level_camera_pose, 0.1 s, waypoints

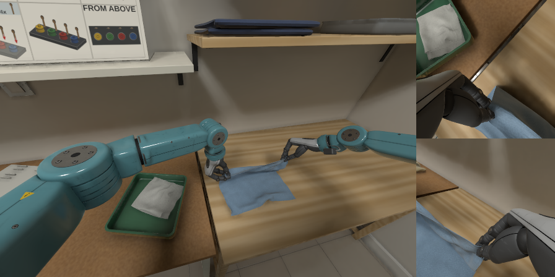R 328 431 410, -34 94 -6, -37 -7 93, 0, tips 15 46 124, 22 52 126, 3 46 124. L 73 440 339, 70 71 9, 70 -71 11, 0, tips 14 -44 124, 22 -50 126, 3 -46 125. Base. Head -12 38. Camera 552, 0 62 79, 100 0 0
R582608352466594494463493593000t500500500i500500500m500500500 L518610335570571509570429511000t500500500i500500500m500500500 B500500500 E500500

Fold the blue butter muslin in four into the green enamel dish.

R583612347466594493463494593000t505528486i496478489m502493495 L519613330570571511570430509000t505472486i497522489m501508495 E499500
